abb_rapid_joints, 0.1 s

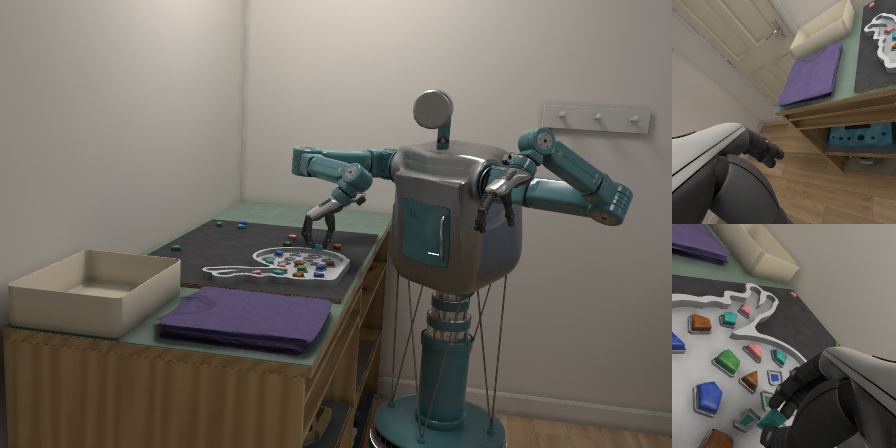R joints 103 21 -92 113 59 -107 119, 500 -82 928, 1 0 -100, 85 -52 0, 17, tips 15 30 124, 24 62 126, 6 62 125. L joints 115 104 -67 126 94 -87 23, 369 441 1079, 0 0 -100, -100 0 0, 96, tips 15 12 123, 21 -106 124, 4 -106 125. Torso joints 227. Base. Camera 1696 1481 1406, -61 -76 -21, -79 62 5
T_ROB_R: MoveAbsJ [103.3,20.5,-92.5,112.6,58.9,-107.4,119.3], vmax, fine, tool0;
T_ROB_R: g_MoveTo 17.2;
T_ROB_R: Set_thumb [14.9,29.6,124.3];
T_ROB_R: Set_index [23.8,61.7,125.6];
T_ROB_R: Set_middle [6.4,61.8,125.1];
T_ROB_L: MoveAbsJ [115.2,103.7,-67.4,126.1,94.3,-86.8,23.4], vmax, fine, tool0;
T_ROB_L: g_MoveTo 96.0;
T_ROB_L: Set_thumb [15.2,12.0,123.1];
T_ROB_L: Set_index [21.2,-105.7,124.2];
T_ROB_L: Set_middle [4.1,-106.2,125.3];
Set_torso [227.5];
Set_base [0.0,0.0,0.0];

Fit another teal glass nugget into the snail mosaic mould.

T_ROB_R: MoveAbsJ [103.4,20.6,-93.5,112.0,58.6,-105.9,118.5], vmax, fine, tool0;
T_ROB_R: g_MoveTo 2.3;
T_ROB_R: Set_thumb [14.6,34.4,123.3];
T_ROB_R: Set_index [23.2,60.1,124.5];
T_ROB_R: Set_middle [6.3,59.7,124.4];
Set_base [0.1,0.1,0.0];
